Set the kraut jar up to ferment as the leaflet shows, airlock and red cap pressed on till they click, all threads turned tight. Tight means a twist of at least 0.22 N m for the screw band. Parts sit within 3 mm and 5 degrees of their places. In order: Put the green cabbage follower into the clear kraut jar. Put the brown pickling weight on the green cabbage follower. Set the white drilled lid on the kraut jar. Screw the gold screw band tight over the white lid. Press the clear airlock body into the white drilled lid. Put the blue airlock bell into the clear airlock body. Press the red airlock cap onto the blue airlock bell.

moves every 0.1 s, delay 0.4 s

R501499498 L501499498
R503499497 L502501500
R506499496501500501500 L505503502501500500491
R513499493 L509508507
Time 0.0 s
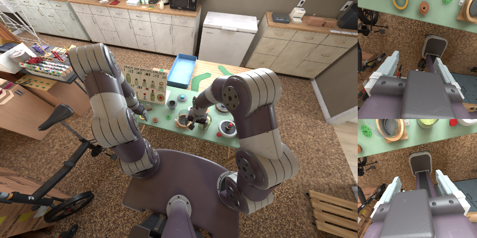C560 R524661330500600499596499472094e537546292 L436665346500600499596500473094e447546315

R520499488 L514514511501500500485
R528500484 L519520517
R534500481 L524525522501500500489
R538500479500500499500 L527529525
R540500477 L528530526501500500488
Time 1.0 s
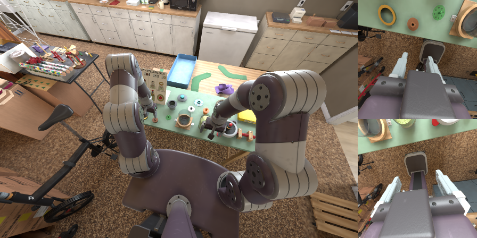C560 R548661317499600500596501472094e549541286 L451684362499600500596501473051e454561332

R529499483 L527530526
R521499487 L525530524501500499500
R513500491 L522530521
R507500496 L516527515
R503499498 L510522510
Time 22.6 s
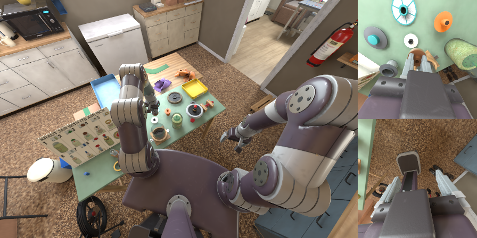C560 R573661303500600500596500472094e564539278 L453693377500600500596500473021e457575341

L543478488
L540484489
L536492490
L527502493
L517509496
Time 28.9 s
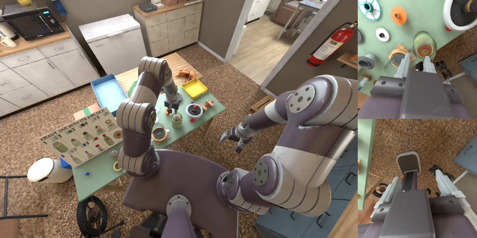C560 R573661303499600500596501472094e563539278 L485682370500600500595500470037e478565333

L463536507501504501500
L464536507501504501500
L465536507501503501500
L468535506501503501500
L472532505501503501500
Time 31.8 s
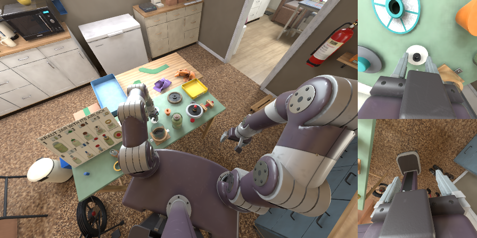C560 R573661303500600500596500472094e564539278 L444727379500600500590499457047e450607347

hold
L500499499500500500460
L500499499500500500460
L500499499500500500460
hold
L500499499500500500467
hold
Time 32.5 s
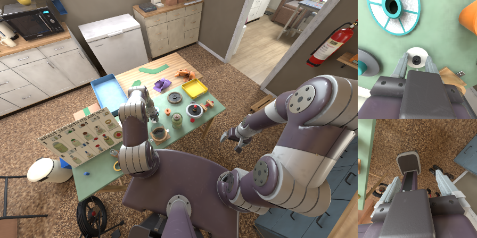C560 R573661303500600500596500472094e564539278 L444730379500600500590500457047e450610347

hold
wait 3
L501496499
L501492499
L503483498
L506475497
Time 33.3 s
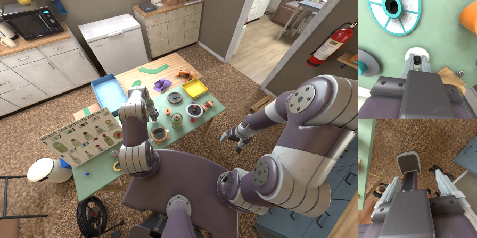C560 R573661303500600500596500472094e564539278 L444730379500600500590500457021e450610347

L512466496
L519460494
L527458493
L532459491
L534460491
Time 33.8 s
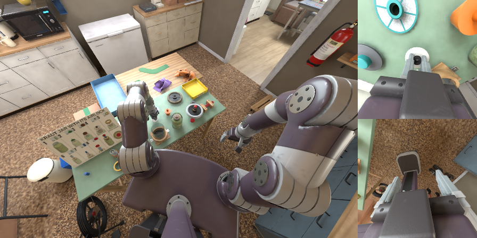C560 R573661303500600500596500472094e564539278 L446721378500600500590500457021e451603347

L535460490
L535460490
L536461490
L538465490
L540470490
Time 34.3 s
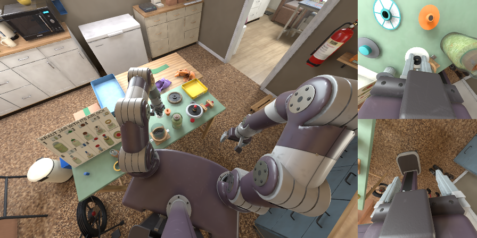C560 R573661303500600500596500472094e564539278 L462699375500600501590501456021e461581343

L540478489
L537488490
L528499493
L518508495
L510509496
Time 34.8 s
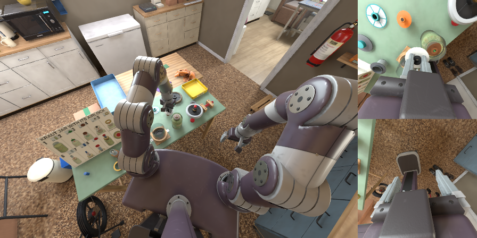C560 R573661303500600500596500472094e564539278 L482680370499600501590501457021e474565333

L505505498
L502502499
hold
hold
hold
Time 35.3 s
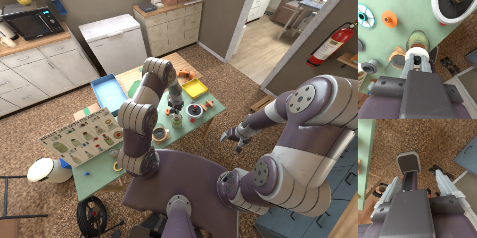C560 R573661303500600500596500472094e564539278 L494682367500600500590500457021e482565331

hold
L499499499
hold
hold
L499500499
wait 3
L500501499
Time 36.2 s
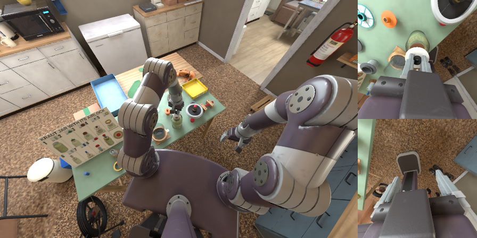C560 R573661303500600500596500472094e564539278 L494682367500600500590500457021e482565332

L500504499
L500509499
L500513499
L500513498
L500511499
L499507499
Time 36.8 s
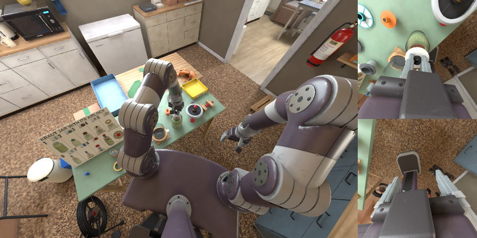C560 R573661303500600500596500472094e564539278 L494685368500600500590500457021e482568333

L499503499
hold
hold
hold
L499500499500500500513
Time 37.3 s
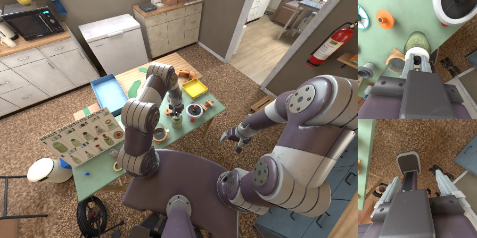C560 R573661303500600500596500472094e564539278 L494690367500600500590500457021e483571335

hold
hold
L500500499
hold
hold
R499502502501499500500 L500497499
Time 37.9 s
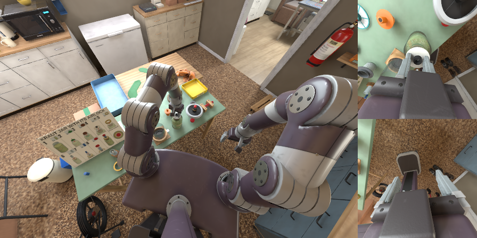C560 R573661303500600500596500472094e564539278 L494690367500600500590500457034e483572335

R498506505503498499500 L499493499
R495512509506497498500 L499486499
R492517514508496497500 L497481497500498500505
R490520520511494497500 L489480491500495500500
R488522523513493497500 L480482485500492500512
R488519519511495498500 L478490484500491500500
R489513514509496499500 L481498486500492500500
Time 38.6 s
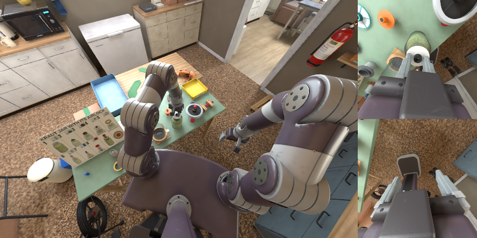C560 R571665307502600506597500476094e563542283 L493686367500600500590500457034e482567332

R491511511508496499500 L483502487499493500500
R494511511507496498500 L483502487499493500500
R491512512508496499500 L480503485500492501507
R484515517512494500500 L470506478500488501500
R478519521515492499500 L461509471500484500508
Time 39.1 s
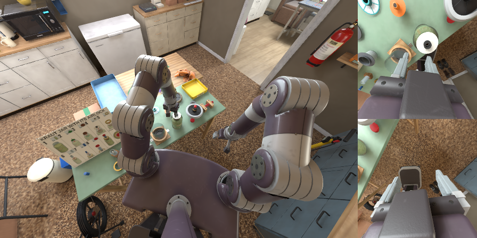C560 R566675317505597525599499486094e561552293 L484680360500600500595500470046e476561329

R475519522516492499500 L456511469500482500500
R474518521516492500500 L455511468500481501507
R473517519516491501500 L456510468500482501500
R472515517516491502500 L456510467500482501508
R471514514516491502500 L456510467500481500500
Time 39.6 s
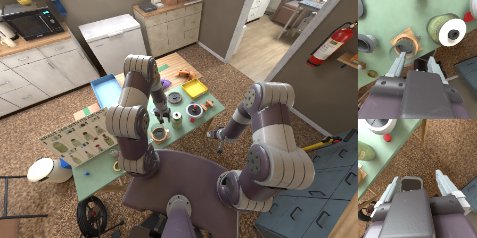C560 R559684326503591542600498495094e556562300 L470683350500600500599500489061e468560327

R470512512516491502500 L457511468500482500507
R469511510516491503500 L456512469499482500500
R468510507516491504500 L456514469499482501507
R468509504516491504500 L459516468500482501500
R469508502515491505500 L460517467500482501504
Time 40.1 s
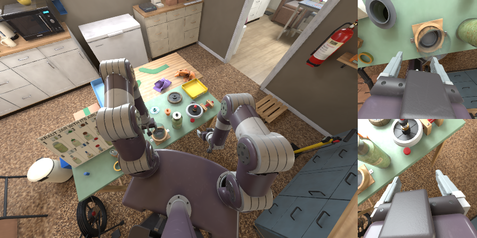C560 R544693337494575566599498511094e547581307 L447690332500600501597500525076e448563326

R469507499515491505500 L461518466500483502500
R469505496515491506500 L462518465499483502500
R471505493514492506500 L463518464499482501500
R472505495513491506500 L464518464500482501500
R474507504509489505500 L464518464499483501500
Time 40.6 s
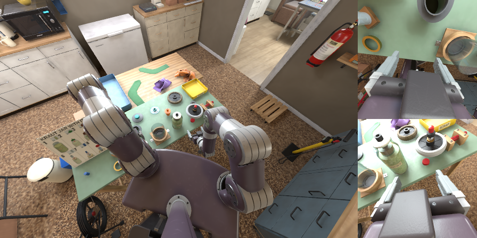C560 R527699342477552582596499527094e536602307 L424699315502600500583498556094e423571315

R478509514506489503500 L464518465499483501500
R484509520503490502500e522511479 L466517469499484502500
R490509521500491501500 L471517473499486501500
R496505515500493500500 L480518480500490501500
R500504510500496499500 L489518488500495501500
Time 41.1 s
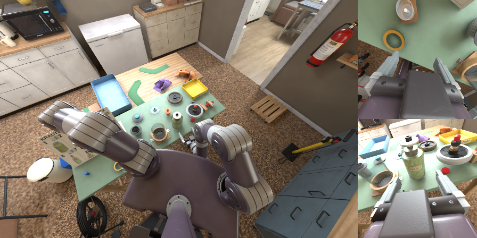C560 R511703342459529586590500543094e530619304 L404709296501600500560499580094e404582296

R501501506499498499500 L494512495500498501500
L497507498500498501500
hold
R501500499
hold
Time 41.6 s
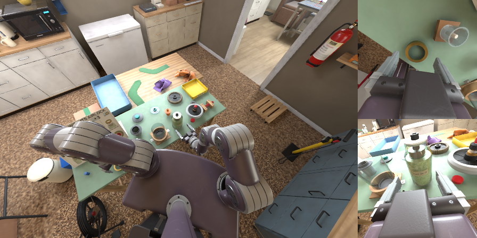C560 R505707351447525581583500555094e538624300 L390720283501600500541500591094e396593283

hold
hold
hold
hold
R501499500 L502499500
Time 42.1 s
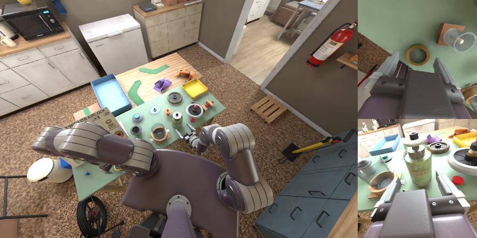C560 R505707351446526580583500556094e538624301 L389722283500600500539500592094e396594282

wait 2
L501500499
L502502499
L503505500
L505510500e495511502
L506514499e493515502
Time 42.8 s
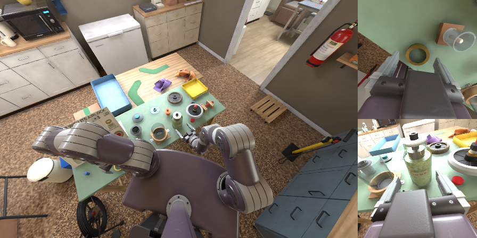C560 R505707351446526580583500556094e538624301 L390722283500600500539500592094e396594282

R501500500 L504515499
L502514500
L501509500
L501504499
L501501499
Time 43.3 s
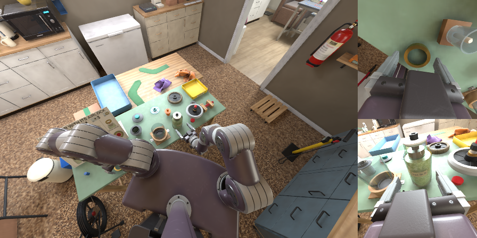C560 R505707351446526580583500556094e538624301 L391727283500600500539500592094e394599283

hold
hold
L501499500500500500460
L501499500500500500460
L500499499500500500460
L500499499500500500460
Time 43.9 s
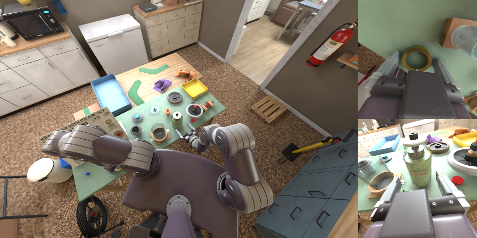C560 R505707351446526580583500556094e538624301 L392731283500600500539500592094e393604283

L501499500500500500490
L501499500500501500490
L501499499500501500490
hold
hold
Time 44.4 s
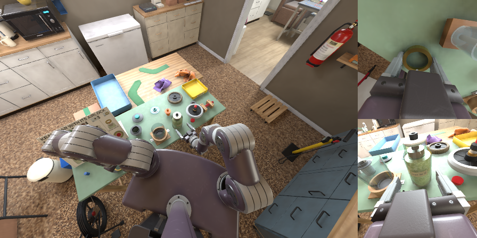C560 R505707351446526580583500556094e538624301 L392731283500600500539500592071e393604283

L501499500
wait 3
L501496500
L502492501500499501500
L504485503500498500500
L508478506500498500500
L515473514500496500500
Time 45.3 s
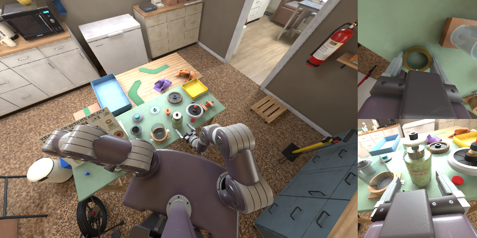C560 R505707351446526580583500556094e538624301 L392731283500600500540500592071e393604283

L523471522501493499500
L530473528501490499500
L534476533501489500500
L535477535501489499500
L535477535501488499500
